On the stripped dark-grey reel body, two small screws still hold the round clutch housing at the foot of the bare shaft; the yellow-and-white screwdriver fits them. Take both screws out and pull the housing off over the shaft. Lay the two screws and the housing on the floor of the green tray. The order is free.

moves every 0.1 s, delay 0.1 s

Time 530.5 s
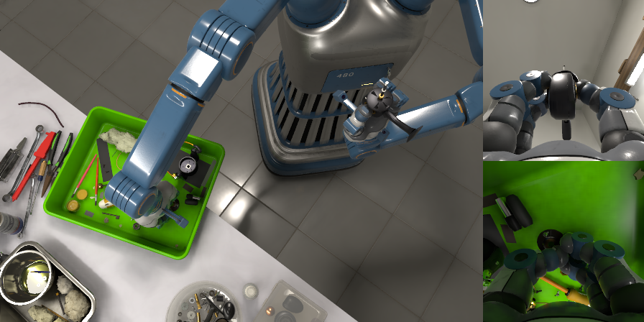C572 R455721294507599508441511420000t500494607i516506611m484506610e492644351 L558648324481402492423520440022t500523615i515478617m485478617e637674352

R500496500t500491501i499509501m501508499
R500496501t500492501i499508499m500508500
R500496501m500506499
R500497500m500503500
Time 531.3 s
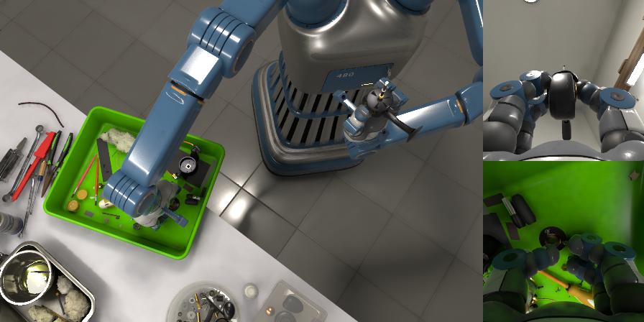C572 R455719294507599508441511420008t500484608i515514609m485514609e492642352 L558648324481402492423520440022t500523615i515478617m485478617e637674352

hold
R500499500500496500500
R500499499500492500500
R500499498500488500500
R501499498500485500500
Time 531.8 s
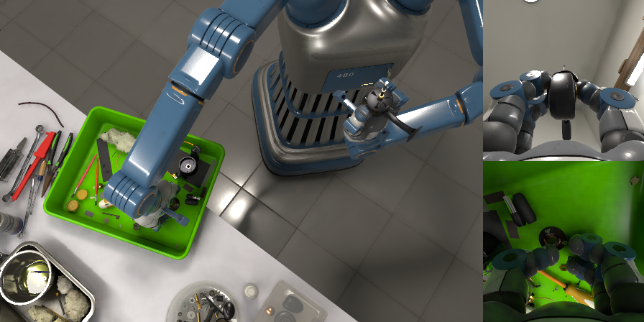C572 R455719294506599509446511417008t500484608i515515609m485514609e492643351 L558648324481402492423520440022t500523615i515478617m485478617e637674352

R501498497500483500500
R501499497500483500500
R500500497500483500500
R500500497500484500500
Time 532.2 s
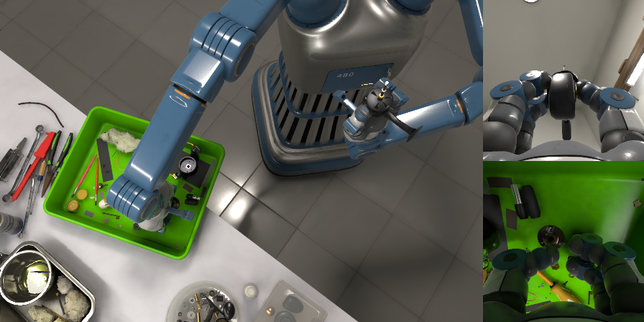C572 R455718292504599510468511406008t500484608i515515609m485514609e492645351 L558648324481402492423520440022t500523615i515478617m485478617e637674352

R501501498500485500500
R501502498500486500500
R501503499500491500500
R500503500
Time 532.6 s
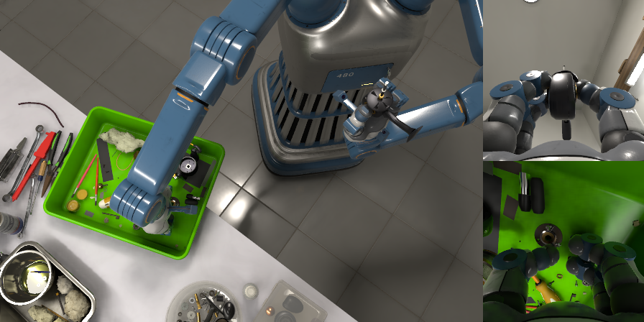C572 R455719291502599511491511401008t500484608i515515609m485514609e493647350 L558648324481402492423520440022t500523615i515478617m485478617e637674352

R500502500
hold
R500500501
hold
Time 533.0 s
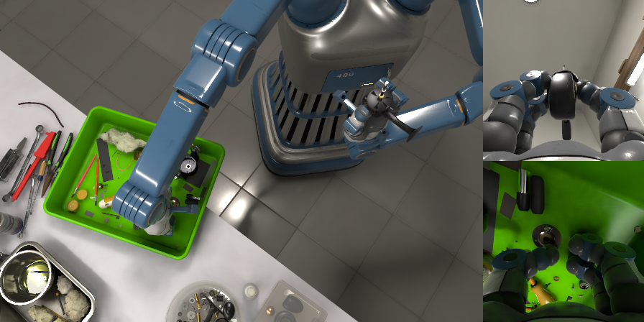C572 R455720291501599511494511401008t500484608i515515609m485514609e493648350 L558648324481402492423520440022t500523615i515478617m485478617e637674352

hold
hold
R499500500
R499501499
hold
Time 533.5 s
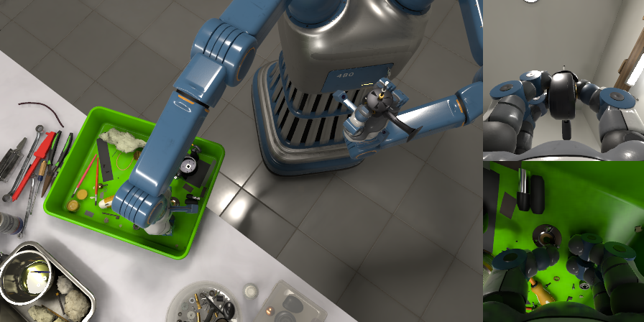C572 R455720291501599511494511401008t500484608i515515609m485514609e493648350 L558648324481402492423520440022t500523615i515478617m485478617e637674352

hold
R500500499
hold
R499500499
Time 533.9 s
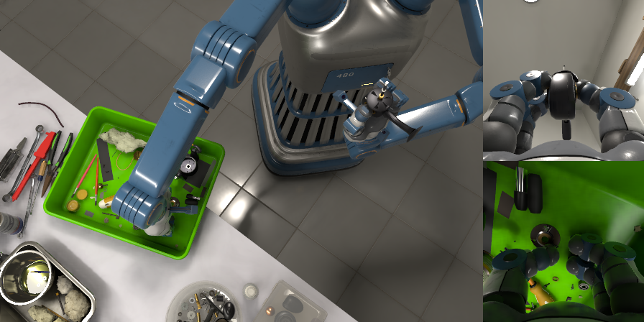C572 R455721290501599511494511401008t500484608i515515609m485514609e493649350 L558648324481402492423520440022t500523615i515478617m485478617e637674352

R499498499
R500498499
R500497499
R500497499
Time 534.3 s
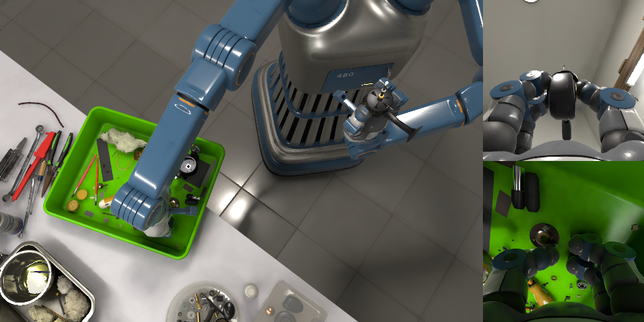C572 R455720290501599511494511401008t500484608i515515609m485514609e493651349 L558648324481402492423520440022t500523615i515478617m485478617e637674352

R500498499
R500498498
R500498498
R500498498
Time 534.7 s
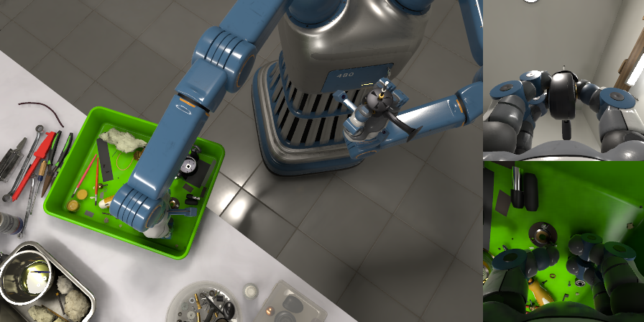C572 R455719289501599511494511401008t500484608i515515609m485514609e493652349 L558648324481402492423520440022t500523615i515478617m485478617e637674352

hold
hold
hold
R500499502498500500500
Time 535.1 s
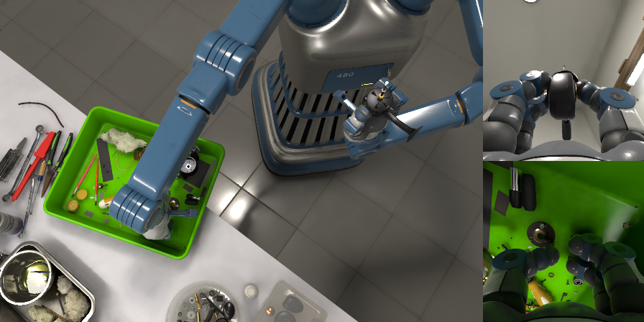C572 R455719288502599511494511401008t500484608i515515609m485514609e493654349 L558648324481402492423520440022t500523615i515478617m485478617e637674352

R500500505497500500500
R500499506496500501500
R500500505496500501500
R500501503
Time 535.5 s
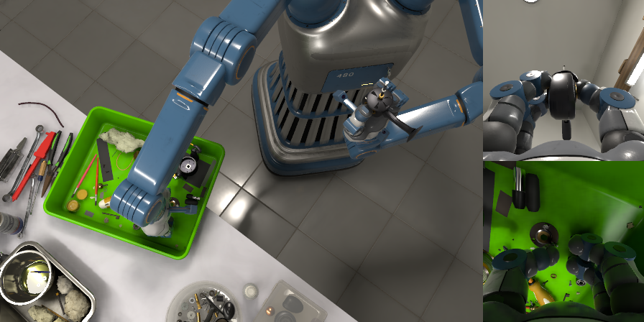C572 R455719290501600507493507400008t500484608i515515609m485514609e493645350 L558648324481402492423520440022t500523615i515478617m485478617e637674352

R500503501
R500503500
hold
R500500499
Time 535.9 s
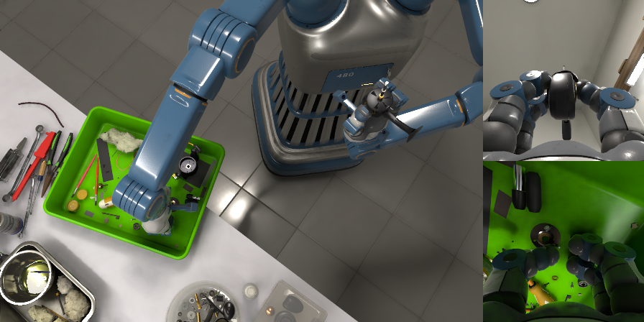C572 R455720291501600505493505400008t500484608i515515609m485514609e492643351 L558648324481402492423520440022t500523615i515478617m485478617e637675352

R500500498
R500500497
R500500497
R500499497
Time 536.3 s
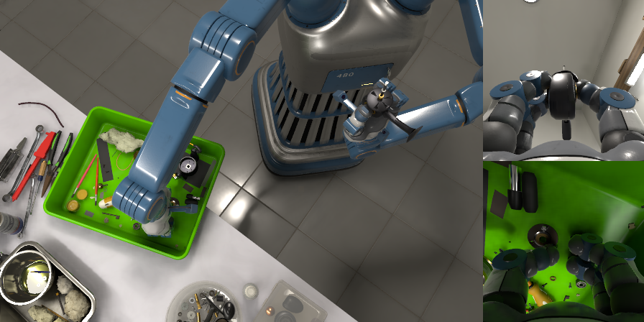C572 R455721290501600505493505400008t500484608i515515609m485514609e493644351 L558648324481402492423520440022t500523615i515478617m485478617e637674352

R499499498
R499500498
R500500498
R500499500
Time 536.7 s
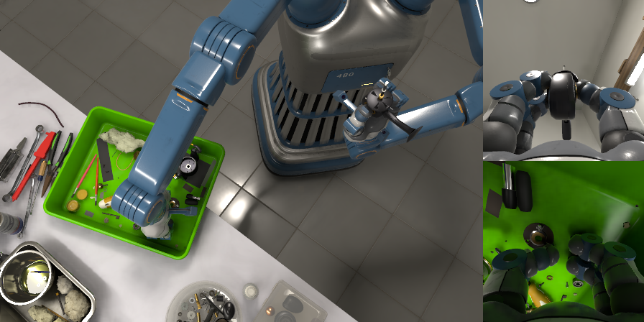C572 R455720288501600505493505400008t500484608i515515609m485514609e493647350 L558648324481402492423520440022t500523615i515478617m485478617e637674352

R500498502
R500495502
R500494502
R500496501
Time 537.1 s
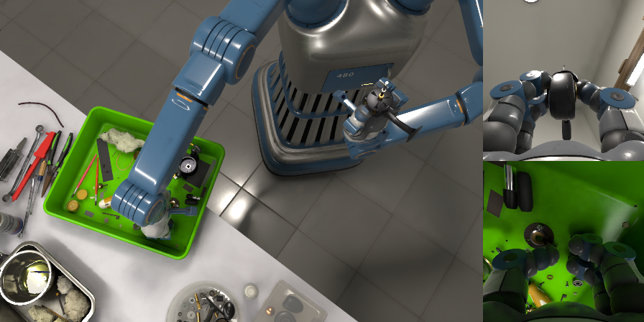C572 R455720289501600505493505400008t500484608i515515609m485514609e493646350 L558648324481402492423520440022t500523615i515478617m485478617e637674352

hold
hold
hold
R500499501500506500500t500498500i500502500m500503500
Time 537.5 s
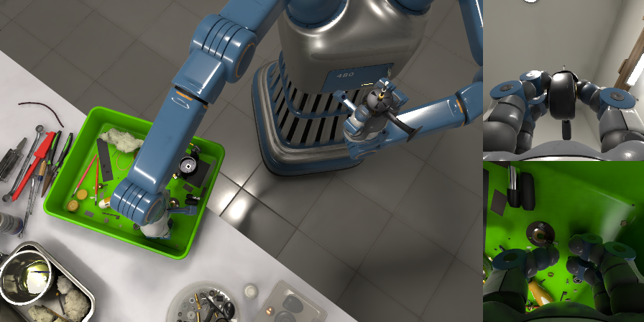C572 R455719289501600505493505400008t500484608i515515609m485514609e493645350 L558648324481402492423520440022t500523615i515478617m485478617e637674352

R500498501500514499500
R501498501501522499500t500498500i500502500
R501498502501528500500
R501498502501533500500
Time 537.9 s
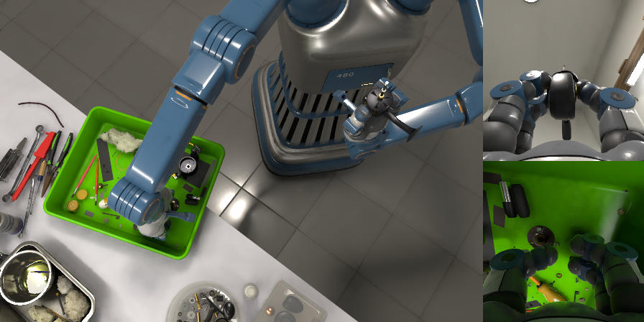C572 R455718289503600506469506405012t500482608i515516609m485517609e492646350 L558648324481402492423520440022t500523615i515478617m485478617e637674352

R501498502501536500500
R501498502500537500500
R502498502500538500500
R502498503500538500500
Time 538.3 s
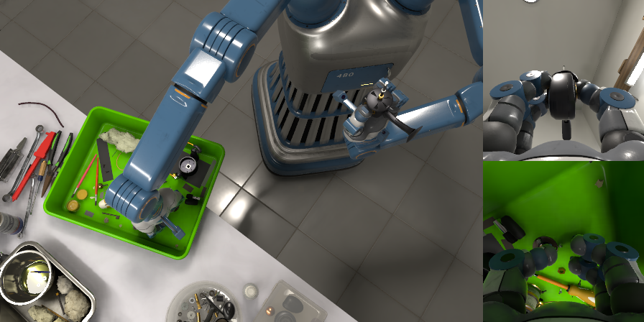C572 R455718290506600504423507436013t500482608i515517609m485517609e493644351 L558648324481402492423520440022t500523615i515478617m485478617e637674352

R502499503500538500500
R502499503500538500500
R502499504500538500500
R503499504499538500500
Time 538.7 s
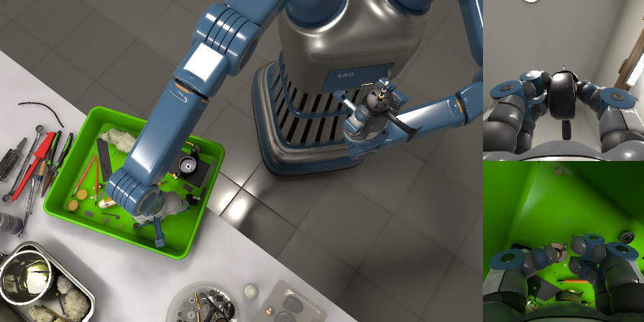C572 R456717291507600501401507489013t500482608i515517609m485517609e494640351 L558648324481402492423520440022t500523615i515478617m485478617e637674352

R504499504498538500500
R505499505497538500500e512479503
R505499505496537500500e515479502
R505499505496532501500
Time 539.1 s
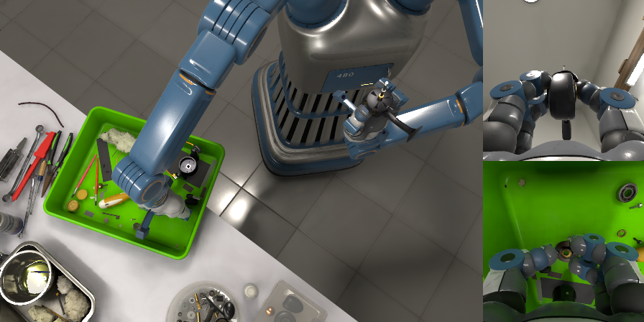C572 R458717293506600493411508545013t500482608i515517609m485517609e498632352 L558648324481402492423520440022t500523615i515478617m485478617e637675352

R504500504496527501500
R503501503497520500500
R502503502499513500500
R502502501499507500500
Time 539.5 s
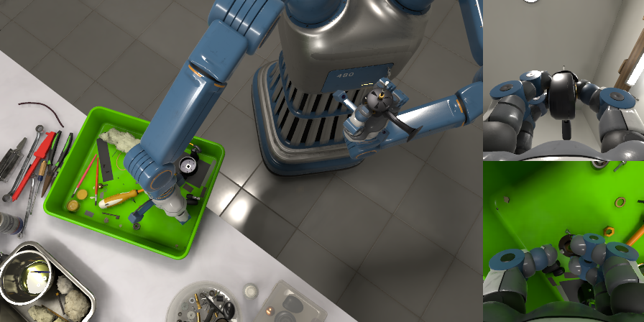C572 R460718294501599487434511574013t500482608i515517609m485517609e502625352 L558648324481402492423520440022t500523615i515478617m485478617e637674352

R501501501500503500500
R500500501
hold
hold
R500501501t500503500i500497500m500497500
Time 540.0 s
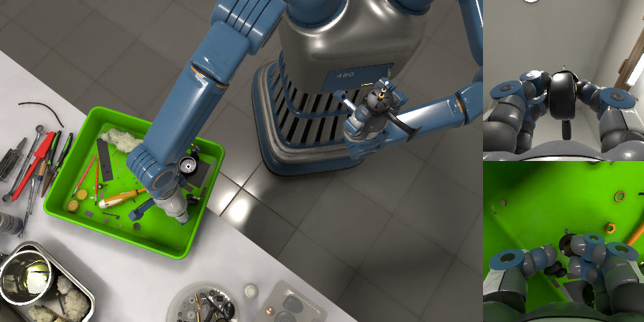C572 R460718294501599487437511577013t500482608i515517609m485517609e503625352 L558648324481402492423520440022t500523615i515478617m485478617e637674352

R500502501501500499500t500503498i500498499m500498499
R500502501t500502500i500498500m500498500
R500502501501500499500t500502499i500499499m500499499
R500502501t500504497i500497498m500496498
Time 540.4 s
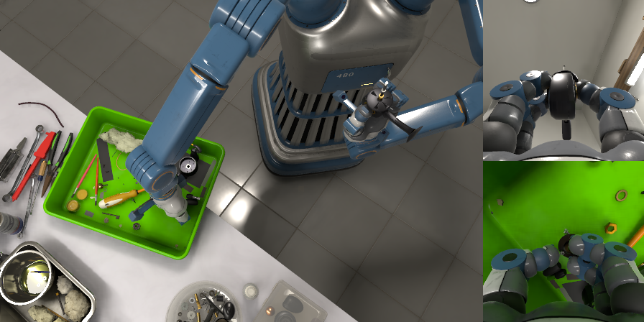C572 R460719295502599488437510577009t500484607i515515609m485515609e503626352 L558648324481402492423520440022t500523615i515478617m485478617e637674352

R499502500t500501500i501500500m500499500
R499502500t500502499i500498499m500498499
Rt500504498i500496498m500496498
Rt500499501i500501501m500501501
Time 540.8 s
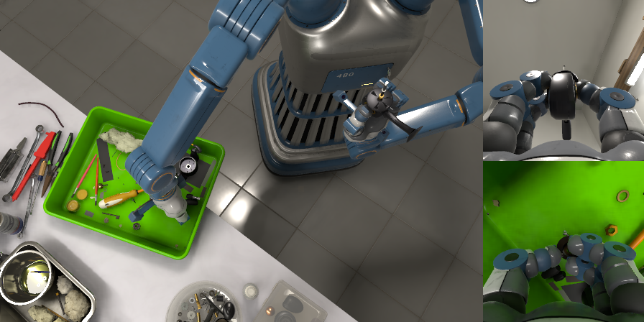C572 R460720295502599488437510577004t500486606i515513608m485513608e503627352 L558648324481402492423520440022t500523615i515478617m485478617e637674352

R501500500t500501500i500499500m500499500
Rt500502499i500498499m500498499
Rt500499501i500501501m500501501
Rt500500501i500500501m500500501
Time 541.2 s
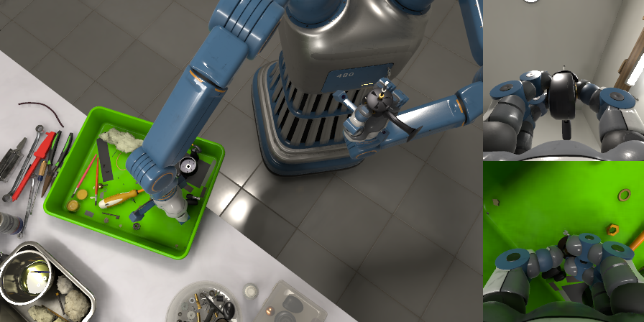C572 R460721295502599488437510577001t500488606i515512608m485511608e503627351 L558648324481402492423520440022t500523615i515478617m485478617e637674352

R499501501t500498502i500501502m500501502
hold
R500501500i500500501
R500502500t500501501i500498504m500498504
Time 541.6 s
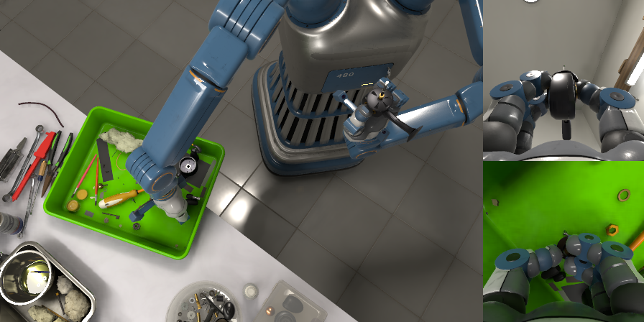C572 R460721295502599488437510577003t500487607i515512609m485511608e502627351 L558648324481402492423520440022t500523615i515478617m485478617e637674352

Rt500504501i500495503m500496503
Rt500505500i500495501m500496502
Rt500501499i500500501m500501501
Rt500503497i500498499m500498500
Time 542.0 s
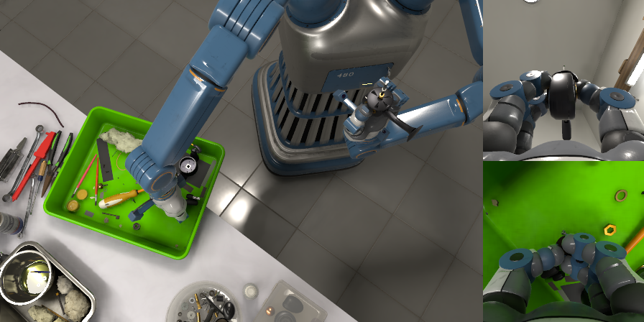C572 R460720295502599488437510577000t500490608i515507611m485507610e503627352 L558648324481402492423520440022t500523615i515478617m485478617e637674352

Rt500506495i500495497m500495498
Rt500509493i500493495m500493496
hold
Rt500506497i500495497
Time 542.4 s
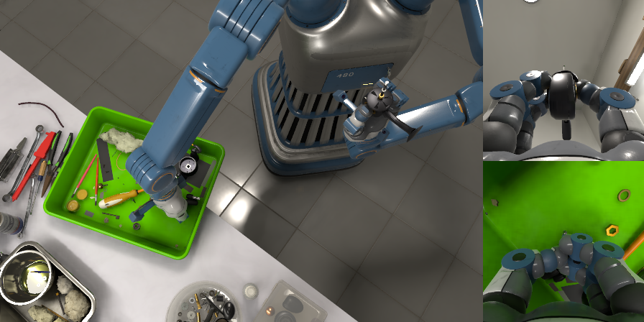C572 R460721295502599488437510577000t500493605i515504609m484504609e503627351 L558648324481402492423520440022t500523615i515478617m485478617e637675352

hold
Rt500506497i500495497m501496497
Rt500504498i500496498m501497498
R500500501t500502499i499498498m501498499
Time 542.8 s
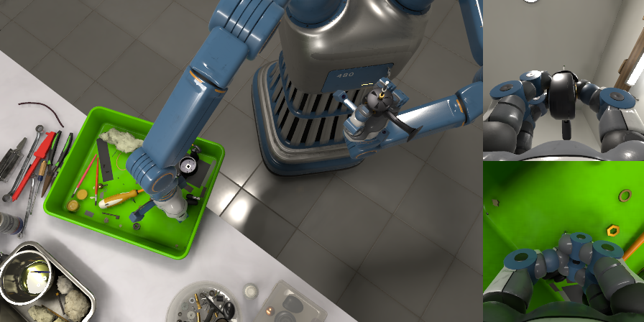C572 R460721295502599488437510577000t500495606i516504609m483504609e503627351 L558648324481402492423520440022t500523615i515478617m485478617e637674352

R500498501t500501500i499499499m501499500
R499496501t500498501i499502500m501503500
R499495500t500490502i499509500m501510500
R500495500t500487502i499513501m501513501
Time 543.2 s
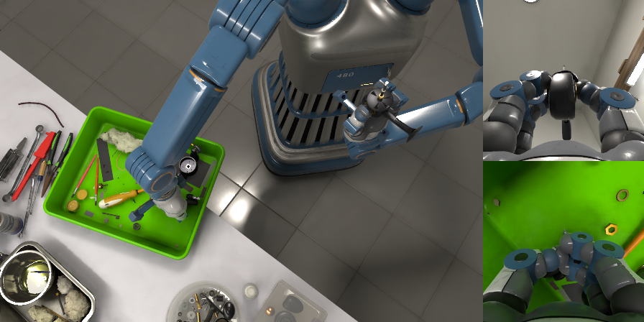C572 R460720295502599488437510577000t500494607i516506610m484506610e503627352 L558648324481402492423520440022t500523615i515478617m485478617e637674352

R500495501t500487501i499514500m501513500
R500496501t500490500m501510500
L500499501
R500499500t500497500
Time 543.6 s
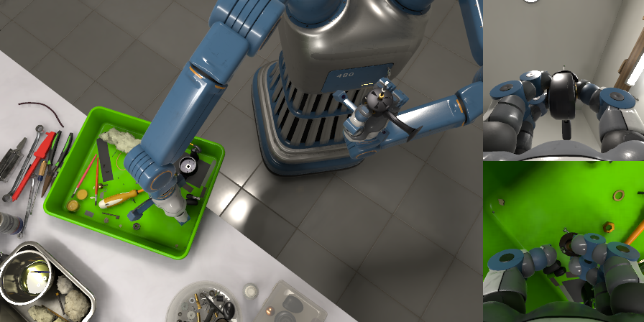C572 R460718295502599488437510577016t500480608i515518609m485518609e503626352 L558648324481402492423520440022t500523615i515478617m485478617e637674352

hold
Rm500501500
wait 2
R499500500502506499500t500505500i500495500m500495500
R497501500505512499500
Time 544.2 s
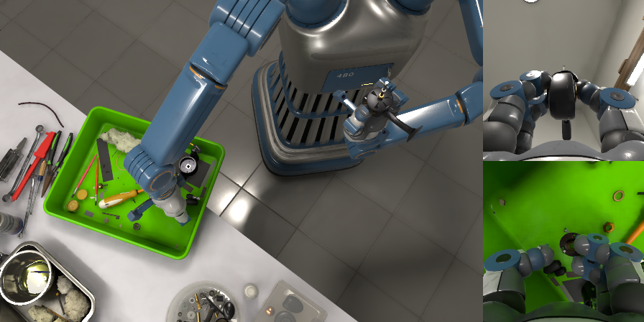C572 R460718295502599489438510578020t500478608i515520610m485520609e503626352 L558648324481402492423520440022t500523615i515478617m485478617e637674352

R497502500505514499500t500505500i500495500m500495500
R497502500505513499500t500501500i500499500m500499500
R497501501503509500500t500503498i500497498m500498498
R498502501502505500500t500502500i500497500m500498500
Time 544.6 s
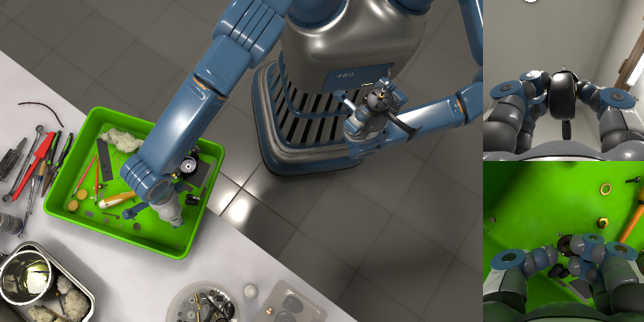C572 R458719295502600496455504589011t500483608i515516610m485516609e504631349 L558648324481402492423520440022t500523615i515478617m485478617e637674352

R500502500t500502499i500498499m500499499
R500503500t500503498i500497498m500497499
R500503500t500500501i500499500m500499501
Rt500501500i500499500m499500500
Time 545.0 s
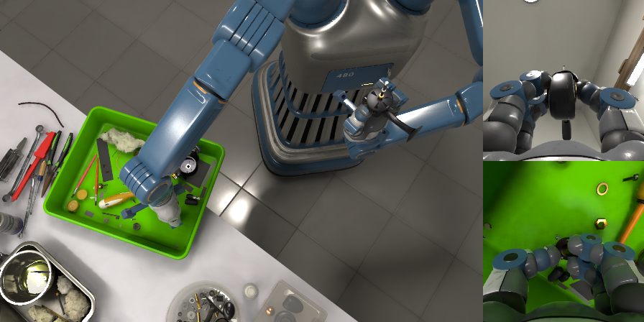C572 R458720295502600497457503590006t500486606i515513608m485514608e503633349 L558648324481402492423520440022t500523615i515478617m485478617e637674352

Rt500502499i500498499m500499499
Rt500500501i500500501m500500501
Rt500499501m500500501
Ri500501501
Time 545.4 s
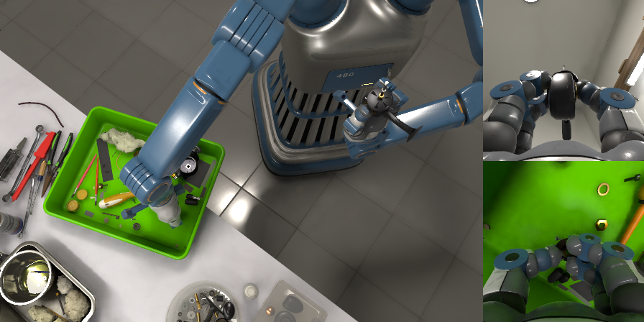C572 R458720295502600497457504590005t500486607i515513609m485514609e503633349 L558648324481402492423520440022t500523615i515478617m485478617e637674352

hold
R501500500
R501499499
R501499498
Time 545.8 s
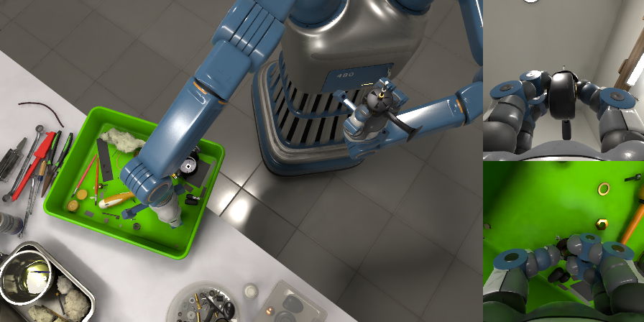C572 R458720294502600497457504590006t500485608i515513609m485514609e503633349 L558648324481402492423520440022t500523615i515478617m485478617e637674352

R502500497
R502500497
R502500498
R503501498
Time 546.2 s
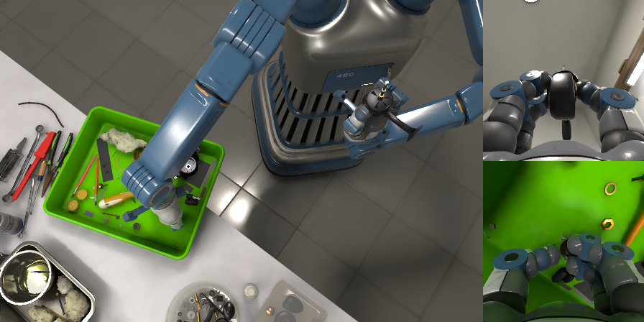C572 R459720293502600497457503590006t500485608i515513609m485514609e504634348 L558648324481402492423520440022t500523615i515478617m485478617e637674352

R503501498
R503502497
R502502497
R502502497m500500501 Lm507512494
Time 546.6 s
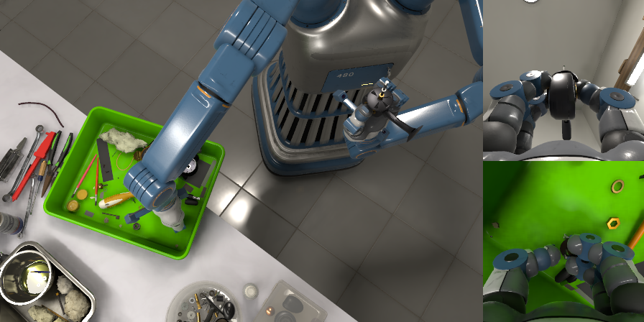C572 R460721292502600497457503590006t500485608i515513609m485513609e504634348 L558648324481402492423520440022t500523615i515478617m485478617e637674352

hold
R501500499
R500498500t500497500i500503500m500504501
R499496501t500495500i500505500m500507501
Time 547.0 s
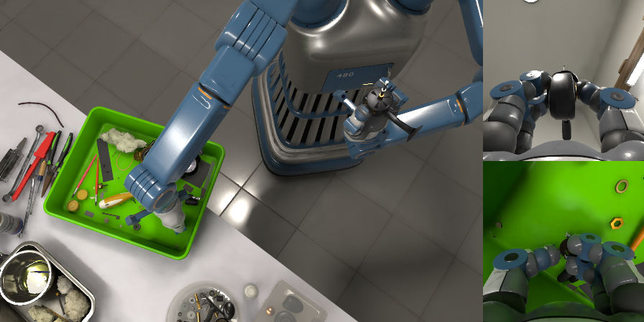C572 R461720291502600497457503590006t500485608i515513609m485513609e504635348 L558648324481402492423520440022t500523615i515478617m485478617e637674352

R498493503
R498492503m500503500
R498492502
hold
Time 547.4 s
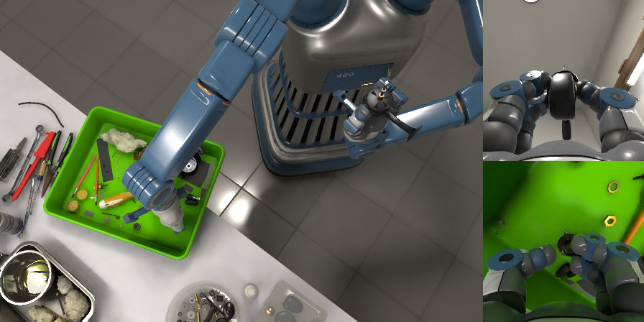C572 R460718292502600497457504590015t500481608i515518609m485519610e504633348 L558648324481402492423520440022t500523615i515478617m485478617e637674352

hold
hold
R501501501498497500500t500503500i500498500m500497500
R502502502495494501500t500502499i500498499m500498499
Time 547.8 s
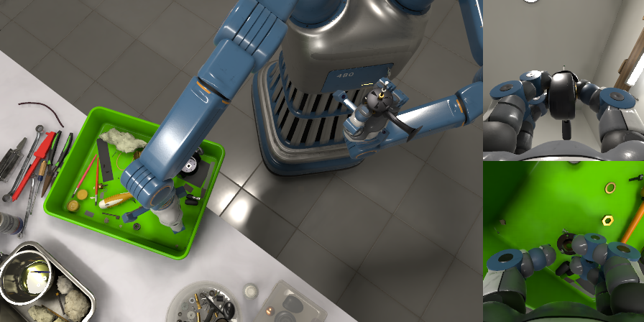C572 R460717292502600497457504590016t500480608i515518609m485519609e504632348 L558648324481402492423520440022t500523615i515478617m485478617e637674352

R503502503494493501500t500502500i500498500m500498500
R503502503495494501500t500501499i500499499m500499499
R502503501497496501500t500504498i500496498m500496498
R501503501498498501500t500500501i500499500m499500500
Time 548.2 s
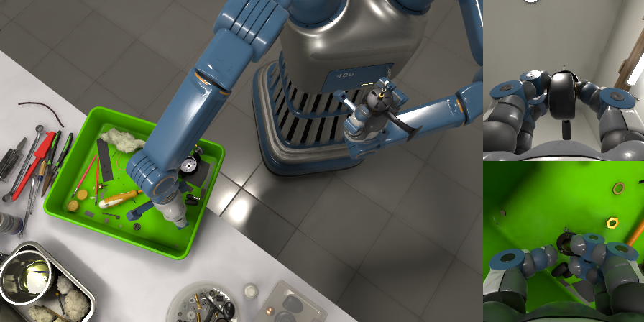C572 R461719293501599489448510585011t500482607i515516609m485517609e504628350 L558648324481402492423520440022t500523615i515478617m485478617e637674352

R500503501t500502499i500498499m500498499
R500502501t500500501i500499501m500499501
R500502500t500501500i500499500m500499500
Rt500504498i500497499m500497499
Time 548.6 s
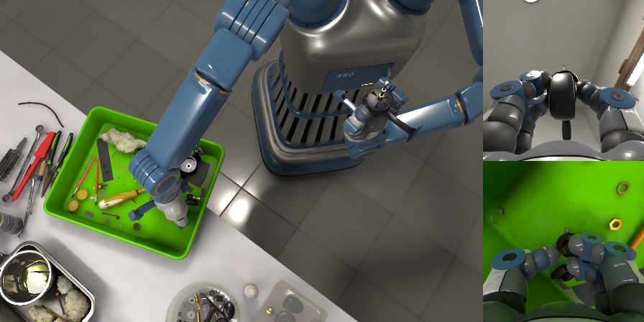C572 R461720293501599488447511584008t500484607i515514609m485515609e504627351 L558648324481402492423520440022t500523615i515478617m485478617e637674352

Rt500500501i500500501m500500501
R500500501t500501499i500499499m500499499
Rt500499502i500501501m500500501
Rt500499501
hold
